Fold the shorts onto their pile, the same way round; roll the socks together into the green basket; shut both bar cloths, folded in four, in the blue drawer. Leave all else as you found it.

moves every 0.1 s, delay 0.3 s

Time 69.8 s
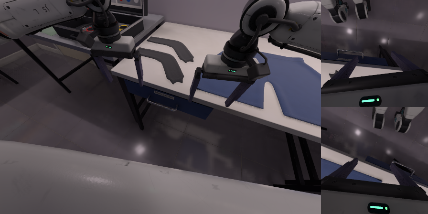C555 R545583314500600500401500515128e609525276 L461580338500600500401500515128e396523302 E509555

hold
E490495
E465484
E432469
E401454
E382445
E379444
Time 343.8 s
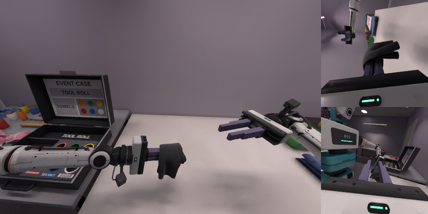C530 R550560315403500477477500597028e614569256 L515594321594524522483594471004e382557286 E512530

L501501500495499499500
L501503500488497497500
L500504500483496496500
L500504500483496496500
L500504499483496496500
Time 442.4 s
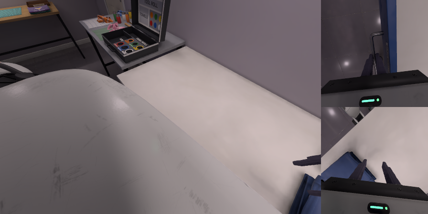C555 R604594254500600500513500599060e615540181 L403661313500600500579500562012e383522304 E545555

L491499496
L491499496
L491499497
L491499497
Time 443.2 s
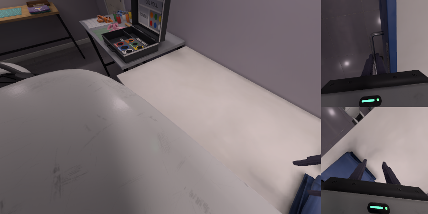C555 R604594254500600500513500599060e615540181 L399661310500600500579500562012e382521302 E545555

L491499497
L491499497
L491499496
L491499496
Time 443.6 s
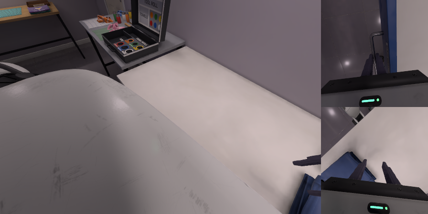C555 R604594254500600500513500599060e615540181 L397661308500600500579500562012e382520302 E545555

L491499496
L490499496500500501500
L488499494
L486499493
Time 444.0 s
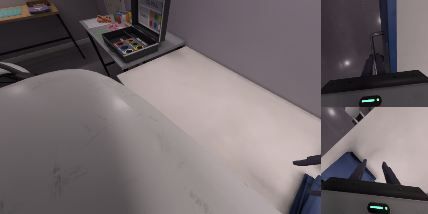C555 R604594254500600500513500599060e615540181 L395661307500600500579500562012e382520301 E545555

L500500500500500500500
hold
hold
L499500499
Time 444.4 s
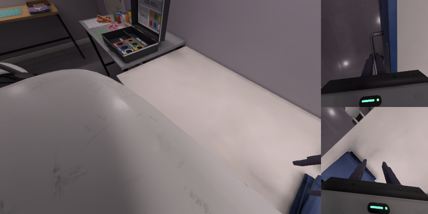C555 R604594254500600500513500599060e615540181 L395661307502600501579498562012e381520300 E545555

hold
L499500499500500500519
hold
hold
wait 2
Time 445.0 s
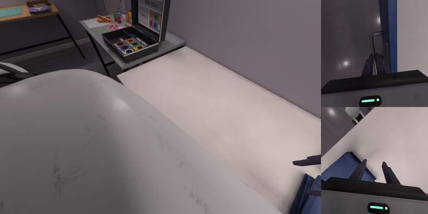C555 R604594254500600500513500599060e615540181 L396661307502600501579498562012e382520300 E545555

hold
hold
hold
hold
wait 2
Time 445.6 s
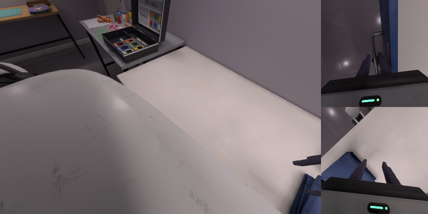C555 R604594254500600500513500599060e615540181 L395661307502600501579498562031e382520300 E545555

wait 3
L501489501499500501500
L501478501
L500474500500501501500
L500474500500501501500
L499473500
L499471500
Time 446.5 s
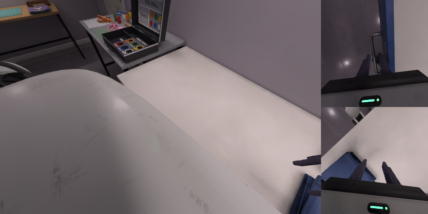C555 R604594254500600500513500599060e615540181 L396657307501600500579500562031e383515301 E545555

L500469500
L500468500
L501468501500500500500
L503468503
